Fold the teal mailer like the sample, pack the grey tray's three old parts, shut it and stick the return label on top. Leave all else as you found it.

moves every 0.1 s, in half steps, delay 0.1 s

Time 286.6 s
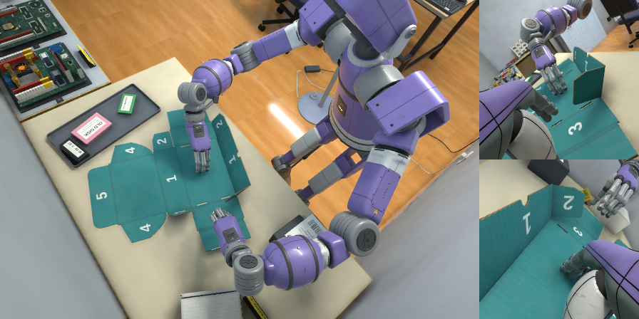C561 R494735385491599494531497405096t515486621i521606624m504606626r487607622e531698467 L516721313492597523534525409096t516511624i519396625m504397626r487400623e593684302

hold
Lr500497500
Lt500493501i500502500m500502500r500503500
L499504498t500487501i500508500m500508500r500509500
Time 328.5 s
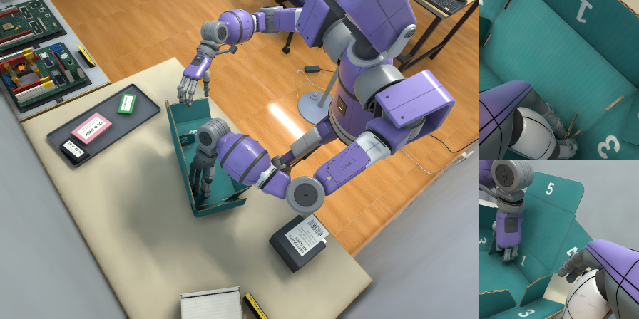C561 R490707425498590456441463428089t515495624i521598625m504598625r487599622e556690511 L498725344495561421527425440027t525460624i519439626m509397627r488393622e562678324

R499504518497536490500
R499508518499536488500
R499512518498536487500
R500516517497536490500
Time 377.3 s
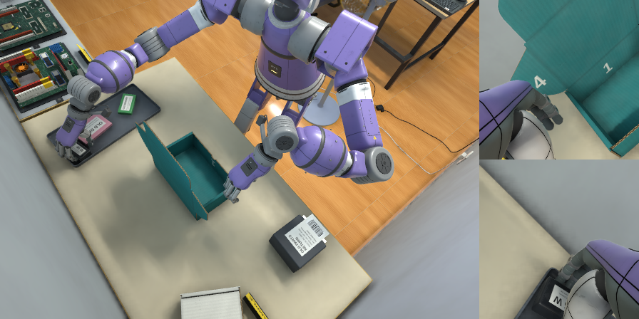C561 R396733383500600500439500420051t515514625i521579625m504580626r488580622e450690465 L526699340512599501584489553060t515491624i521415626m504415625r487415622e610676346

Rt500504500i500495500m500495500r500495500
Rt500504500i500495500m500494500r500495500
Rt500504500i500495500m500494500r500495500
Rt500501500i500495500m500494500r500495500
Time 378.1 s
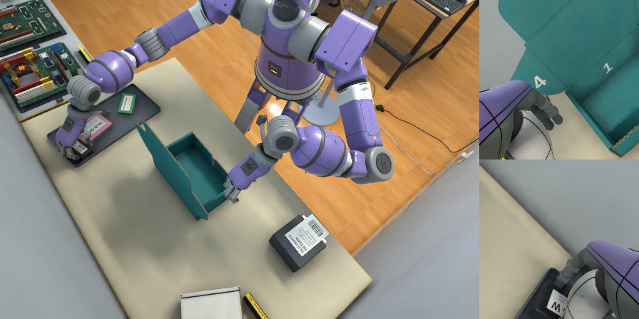C561 R396733383500600500439500420039t515518624i521571625m504572626r487572622e450690465 L526699340512599501584489553060t515491624i521415626m504415625r487415622e610676346

Rr500497499
Ri500489498m500493498
hold
Rt500519496
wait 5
R500494500
R500482500
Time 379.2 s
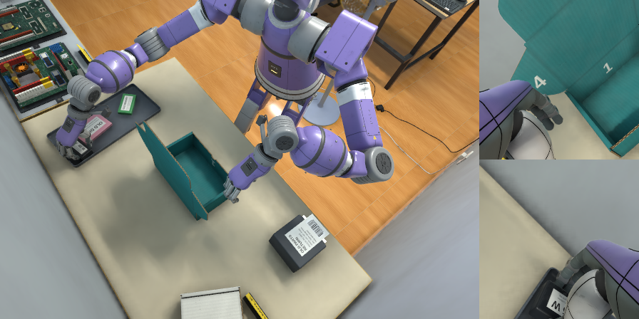C561 R396733383500600500439500421037t516519624i521571626m503571626r487571621e450690465 L526699340512599501584489553060t515491624i521415626m504415625r487415622e610676346

R500458500
R500430500t499519496m501494498
R500406500
R500396500
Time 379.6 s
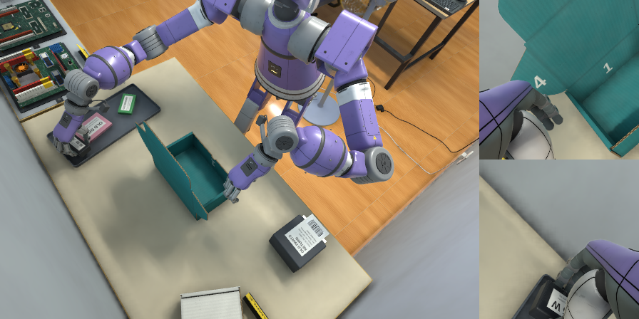C561 R396725383500600500439500420037t516519624i521571626m504571626r487571621e448688466 L526699340512599501584489553060t515491624i521415626m504415625r487415622e610676346

R500418500
R500458500
hold
hold
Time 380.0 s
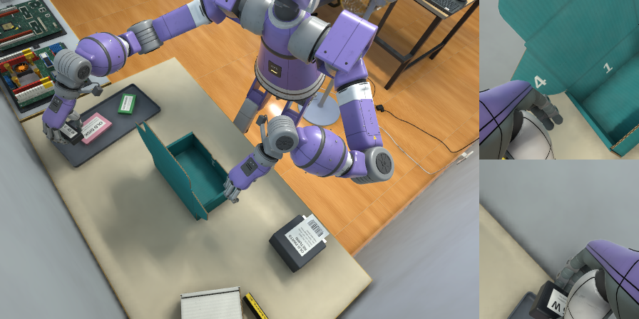C561 R396709383500600500439500421037t515519624i521571626m504571626r487572621e445682465 L526699340512599501584489553060t515491624i521415626m504415625r487415622e610676346

hold
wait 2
B497505492
B492513479
B488522466
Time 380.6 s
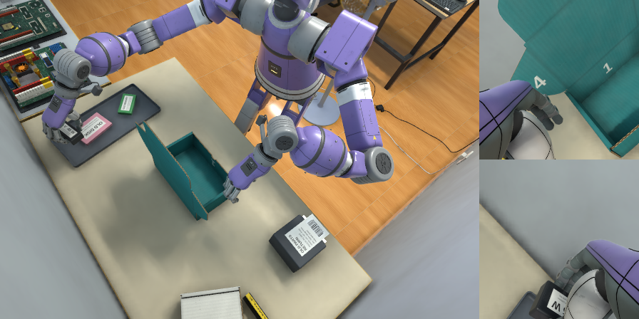C561 R396709384501600500439500421037t515519624i521571626m504571626r487572621e446682465 L525699340512599501585489552060t515491624i521415626m504415625r487415622e610676346

B486525461
B487523464
B491516474
B496508487
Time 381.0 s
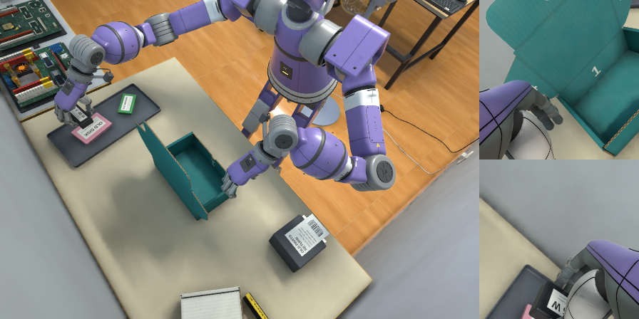C561 R401708400500600500431500428037t515519624i521571626m504571626r487572621e458682476 L525699343512599499590489543060t515491624i521415626m504415625r487415622e609676340

hold
hold
hold
hold
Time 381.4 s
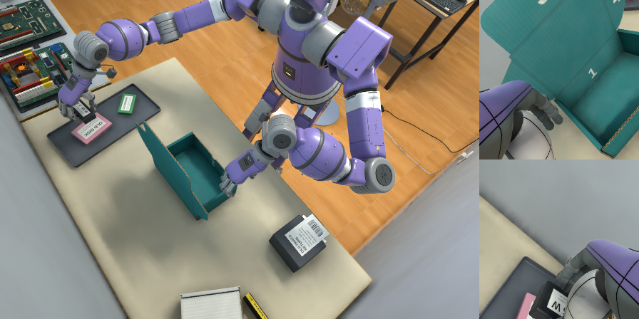C561 R401709403500600500429500429037t515519624i521571626m504571626r487572621e461682478 L524699343512599499591489541060t515491624i521415626m504415625r487415622e609676338

hold
R544498502500484500500
R585496504500468500500
R606496505500462500500
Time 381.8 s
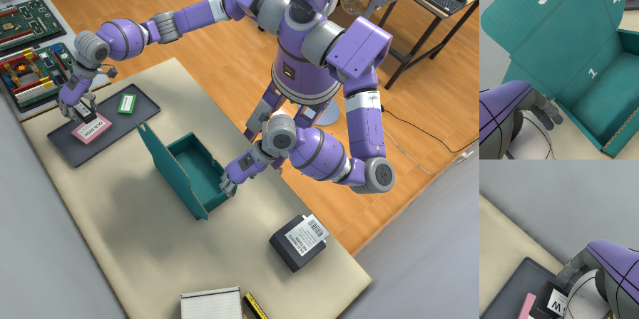C561 R405709403500600500432500426037t515519624i521571626m504571626r487572621e461683479 L524699343512599499591489541060t515491624i521415626m504415625r487415622e609676338

R609494506500462500500
R609496506502460499500
R606496505502462499500
R608496504499460498500
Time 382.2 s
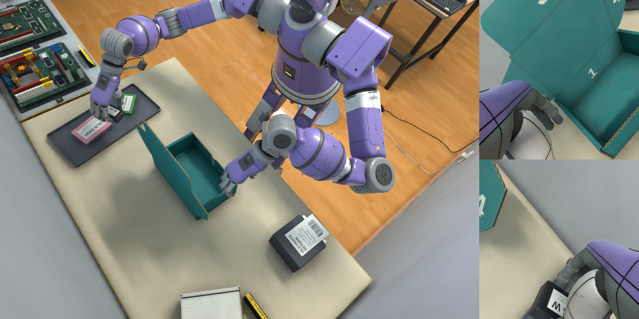C561 R427708404499600500455500411037t515519624i521571626m504571626r487572622e464686490 L524699343512599499591489541060t515491624i521415626m504415625r487415622e609676338

R605496504499462498500
R608496504502460499500
R608496504502460499500
R605496504500462497500
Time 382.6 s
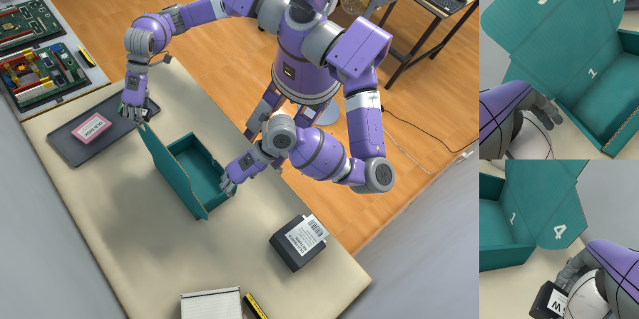C561 R450707405499600500482500402037t515519624i521571626m504571626r487572622e467688496 L524699343512599499591489541060t515491624i521415626m504415625r487415622e609676338

R603496498499464498500
R589498466500466500500
R572498429502470499500
R558498404502474499500
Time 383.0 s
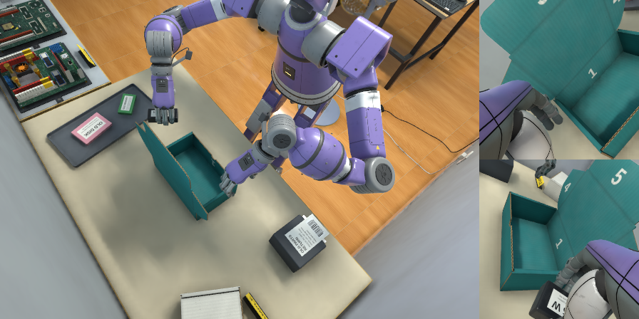C561 R470707403499600500508500400037t515519624i521571626m504571626r487572622e468690494 L524699344512599499591489541060t515491624i521415626m504415625r487415622e609676338

R551500402500478500500
R551498405499478498500
R549500411497480500500
R531512444498488501500
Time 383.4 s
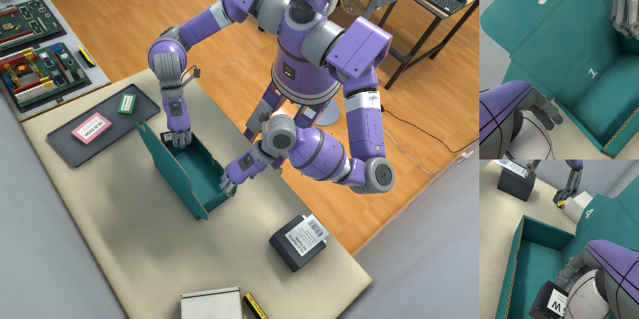C561 R482707382500600501526501404037t515519624i521571626m504571626r487572622e468693470 L524699343512599499591489541060t515491624i521415626m504415625r487415622e609676338

R512524479
R499518498
R500508503
hold
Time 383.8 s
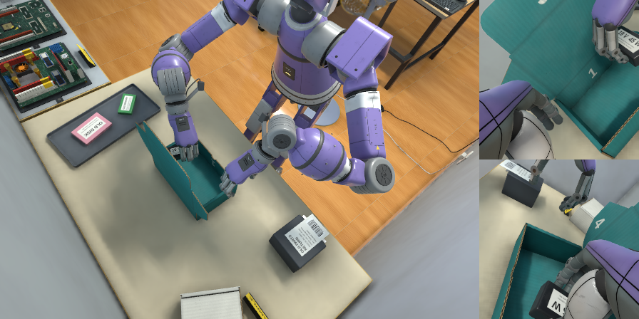C561 R486710375500600500532500405037t515519624i521571626m504571626r487572622e470694463 L524699343512599499591489541060t515491624i521415626m504415625r487415622e609676338

hold
R500532500
R500566500
R501586502
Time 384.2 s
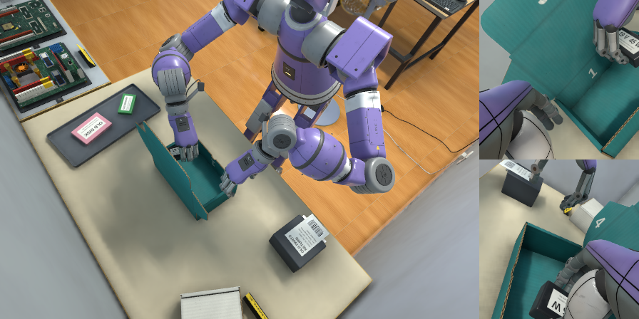C561 R486713375500600500531500405037t515519624i521571626m504571626r487572621e471695464 L524699343512599499591489541060t515491624i521415626m504415625r487415622e609676338

R500580500
R500564500
R500538500
R500522500
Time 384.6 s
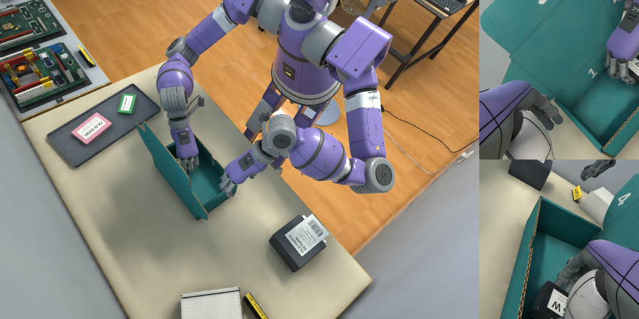C561 R486729375500600500531500405037t515519624i521571626m504571626r487572622e475701468 L524699343512599499591489541060t515491624i521415626m504415625r487415622e609676338

R500514500
hold
hold
hold
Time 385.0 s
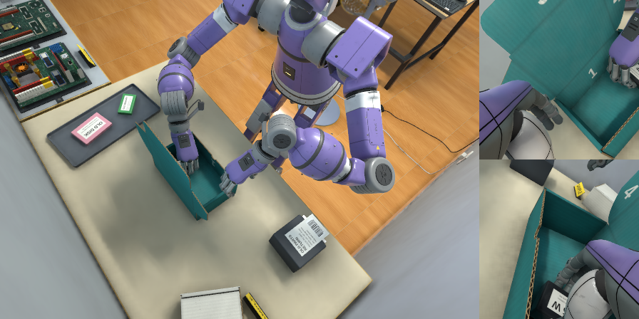C561 R486733375500600500531500405037t515519624i521571626m504571626r487572622e476702469 L524699343512599499591489541060t515491624i521415626m504415625r487415622e609676338

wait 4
R498500501t500509499i499495499m500497499r501499500
Rt501500500i500499500m500499500r500499500
Rt500499500i500501500m500501500r500501500
Rt500499500i500502500m500502500r500502500
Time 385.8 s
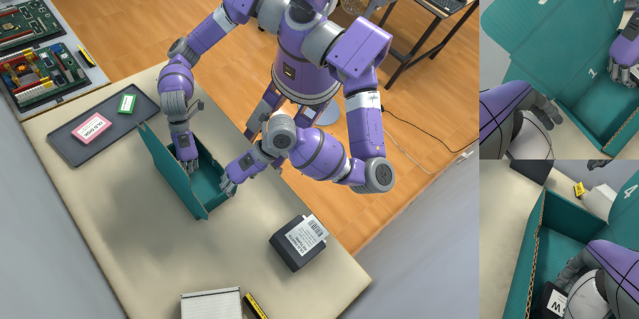C561 R486733375500600500531500405039t516517625i521571626m504572626r488572622e476702469 L524699343512599499591489541060t515491624i521415626m504415625r487415622e609676338

Rt500499500i500503500m500503500r500503500
Rt500498500i500503500m500503500r500503500
Rt500493500i500509500m500509500r500509500
hold
Rt500497500
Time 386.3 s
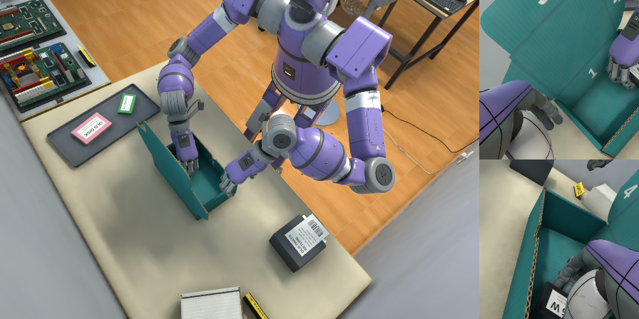C561 R486733375500600500531500405048t515514625i521576626m504577626r488577622e476702469 L524699343512599499591489541060t515491624i521415626m504415625r487415622e609676338

hold
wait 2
R500494500
R500482500
R500460500
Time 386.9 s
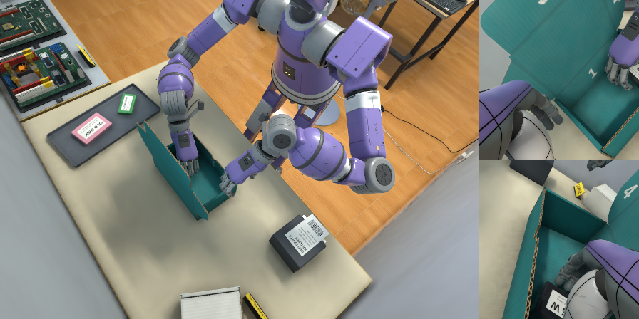C561 R486732375500600500531500405056t515511625i521582626m504582626r488582622e476702469 L524699343512599499591489541060t515491624i521415626m504415625r487415622e609676338

R500436500
R500420500
R500416500
R500432500
